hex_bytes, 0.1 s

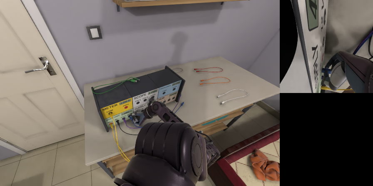R -62 594 389, -98 12 13, 9 98 -19, 0, tips 12 31 89, 15 47 92, 6 36 57, -8 35 49, -18 34 44. Base. Head -65 44. Camera 1438, 0 70 71, 100 0 0

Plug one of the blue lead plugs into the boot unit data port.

800800800800800800E2380E7EC8077FD813801800800800800800800800800800800800800800800
